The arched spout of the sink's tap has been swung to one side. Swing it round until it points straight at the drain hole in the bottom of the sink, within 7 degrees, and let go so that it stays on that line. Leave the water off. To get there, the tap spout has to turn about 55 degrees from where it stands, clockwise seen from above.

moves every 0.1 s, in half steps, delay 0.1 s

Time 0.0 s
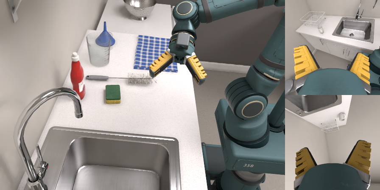C542 R529604380484549414598497480087e617554419 L652599339420546461473530591087e737570428

hold
R496500502502498504500
R490500503505496511500
R479502504510490521500
R467504505515482534500
R455504507518476542500
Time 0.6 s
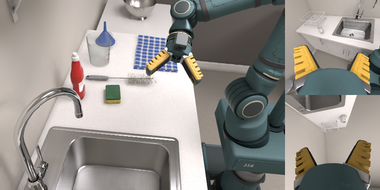C542 R526604381483551416599510486087e616553419 L652599339420546461473530591087e737570428

R449504511521474548500
R449504511523472551500
R449504511523470551500
R449506509525468549500e458498500
R447506511525468547500
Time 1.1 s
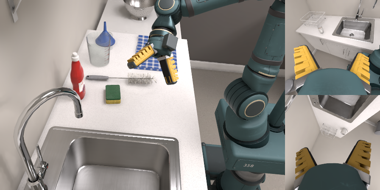C542 R512605384480560422583552518087e604552423 L652599339420546461473530591087e737570428

R447506509525468547500
R449506509526466545500
R449506509526464545500
R449506509526466543500
R449508507526464541500
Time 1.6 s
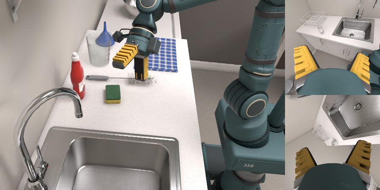C542 R498607386476568431543571556087e592553423 L652598339420546461473530591087e737570428

R449508509528462541500
R449510509528460541500
R451510507526462539500
R449510507528460537500
R449510507528458537500
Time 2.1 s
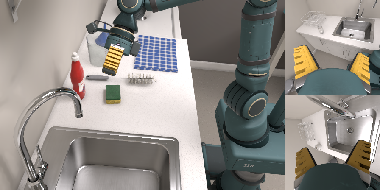C542 R484609388473575440491560579087e580554421 L652599339420546461473530591087e737570428

R447512505529458535500
R449514503529458533500
R449518503531456533500
R452520501531456531500
R456522497529458529500
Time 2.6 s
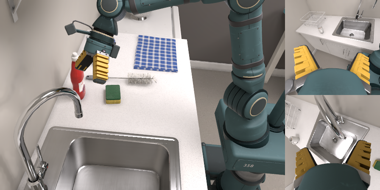C542 R469613390470582451442526577087e568557416 L652599339420546461473530591087e737570428

R466522495524464525500
R477520494520472520500
R486514495513482511500
R494508497507490507500
hold
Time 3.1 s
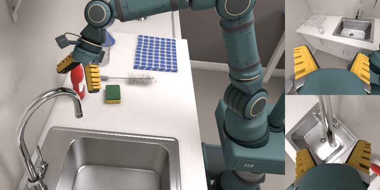C542 R462618388468585458421501561087e560560412 L652599339420546461473530591087e737570428

R502500500500500500500
hold
hold
R498506496
R495514491
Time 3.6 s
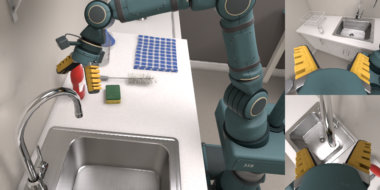C542 R462619388468585458420500560087e561560412 L652599339420546461473530591087e737570428

R491524485
R486536478
R486540476
R488536481500500500460
R491526485500502500460
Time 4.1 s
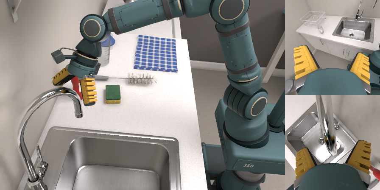C542 R459627383468585458420500560087e556561410 L651599339420546461473530591087e737570428

R493516491500502500460
R496508496
hold
R500500500500500500462
R500500500500500500460
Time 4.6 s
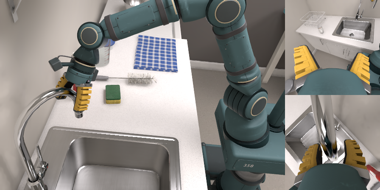C542 R458630382468585458421500561043e554563408 L652599339420546461473530591087e737570428

R500500500500500500460
hold
hold
hold
R505490509500500502500
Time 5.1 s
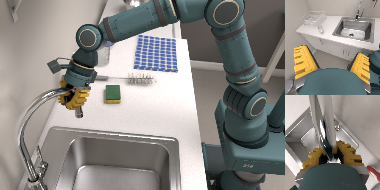C542 R457631380468585458421500561000e554563407 L651599338420546461473530592087e737570428

hold
hold
R512492503500506500500
R518492498500512500500
R527492489500520500500
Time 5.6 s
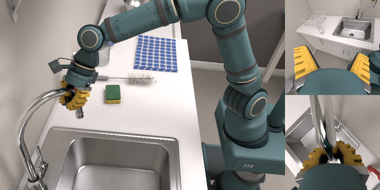C542 R458631380467585459422500563000e554563408 L651599338420546461473530592087e737570428

R534492481502526500500
R537492476502530500500
R537492474500532500500
R535492471500532500500
R533492471500530500500
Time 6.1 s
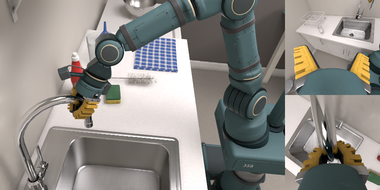C542 R465631372457585469441500581000e561559411 L651599338420546461473530592087e737570428

R533492469500530500500
R532492467500530498500
R530492465500530498500
R530492463500530500500
R528492461500530500500
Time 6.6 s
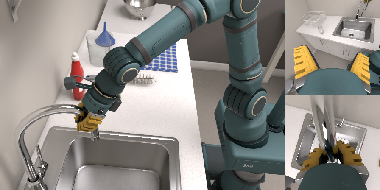C542 R470631362450585482466500594000e564558410 L651599338420546461473530591087e737570428

R526494460500530500500
R524494458500530500500
R523494456500530500500
R520492458500528500500
R520492460500524500500
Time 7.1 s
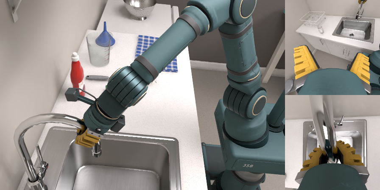C542 R472631351447585497495500600000e559560405 L651599339420546461473530591087e737570428

R519492470500516500500
R518494480500510500500
R519492488
hold
hold
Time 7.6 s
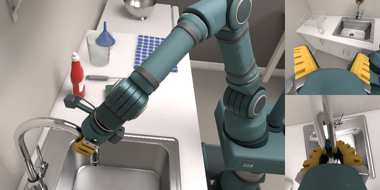C542 R472631346447584504507500600000e556562401 L651598339420546461473530591087e737570428

R506496501500500500500
hold
hold
hold
R502498500
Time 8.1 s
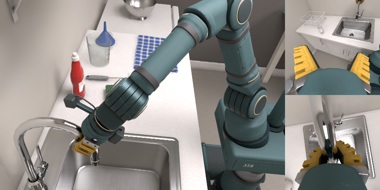C542 R472631346447584504507500600000e556562401 L651599339420546461473530591087e737570428

hold
hold
hold
hold
R502500500
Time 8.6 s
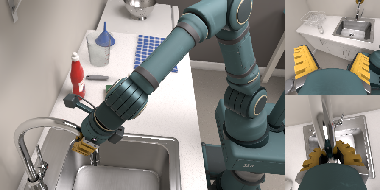C542 R472631346447584504507500600000e555562400 L651599339420546461473530591087e737570428

hold
hold
hold
R502500500500500500538
hold
hold
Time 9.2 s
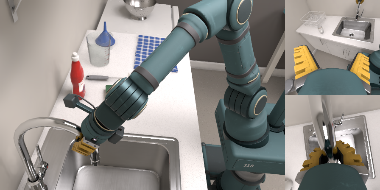C542 R472631346447584504507500600000e555562400 L651599339420546461473530591087e737570428

hold
hold
hold
R504496498500500500540
R517486494500500500540
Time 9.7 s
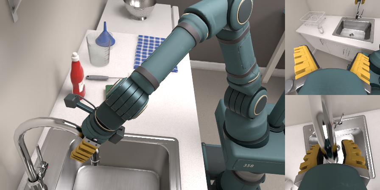C542 R472631346447584504507500600045e556562401 L652599339420546461473530591087e737570428

R529476491500500498525
R531464493
R530454497
R534444498
R538438498
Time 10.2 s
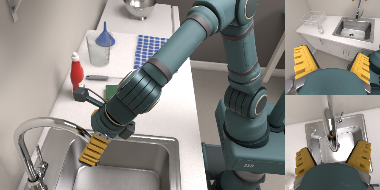C542 R479623345447585504507500600087e560560403 L652599339420546461473530591087e737570428

R536442498
R528454497
R516472498
R508486499
R504494500
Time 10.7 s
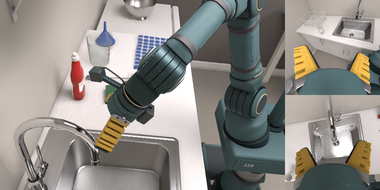C542 R487610344447585504507500600087e565557408 L652599339420546461473530591087e737570428

hold
hold
hold
hold
hold
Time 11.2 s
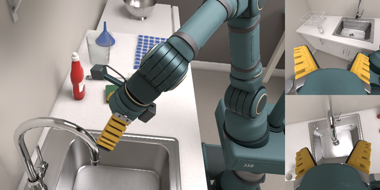C542 R488609344447585504507500600087e566557408 L652599339420546461473530591087e737570428

hold
hold
hold
hold
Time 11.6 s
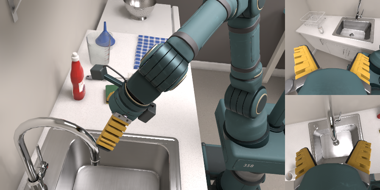C542 R488609344447585504507500600087e566557408 L652599339420546461473530591087e737570428

hold
hold
hold
hold
hold
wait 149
done
